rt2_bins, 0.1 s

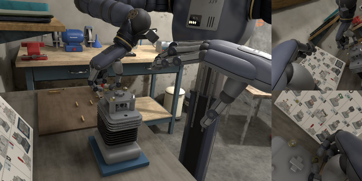R 519 -81 1058, 0 0 -100, 95 -31 0, 8, tips 17 30 107, 18 63 108, 6 43 72, -10 41 64, -21 39 58. L 594 197 1166, 3 -65 -76, -4 76 -65, 96, tips 15 12 123, 21 -106 124, 4 -107 125, -13 -107 121, -28 -103 103. Base. Camera 895 335 1286, -72 -58 -36, -65 76 7

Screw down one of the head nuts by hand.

0 129 128 128 127 128 168 234 128 128 128 128 128 128 128 127 129 128 128 128 128 128 128 128 128 128 128 128 128 0 128 128 128 128 128 128 128 128 128 128 128 128 128 128 128 128 128 128
